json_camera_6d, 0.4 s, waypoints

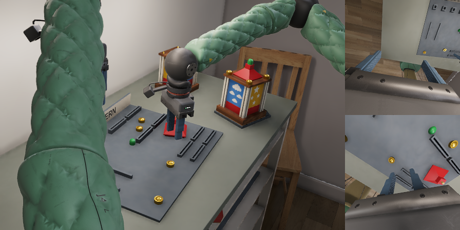R 5 47 1174, -8 87 49, -47 -47 75, 39. L -175 -10 753, -8 87 48, 52 -38 77, 110. Base. Camera 709, 8 -87 -48
{"right": {"position": [0.005, 0.047, 1.174], "rotation": [-0.878, 0.170, -0.447, -0.471, -0.467, 0.748], "gripper": 0.039}, "left": {"position": [-0.175, -0.010, 0.753], "rotation": [-0.849, -0.314, 0.424, 0.521, -0.375, 0.766], "gripper": 0.110}, "base": [0.000, 0.000, 0.000]}

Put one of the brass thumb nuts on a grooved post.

{"right": {"position": [-0.002, 0.111, 1.161], "rotation": [-0.818, 0.216, -0.534, -0.570, -0.440, 0.694], "gripper": 0.039}, "left": {"position": [-0.175, -0.011, 0.753], "rotation": [-0.849, -0.315, 0.424, 0.522, -0.375, 0.767], "gripper": 0.110}, "base": [0.000, 0.000, 0.000]}
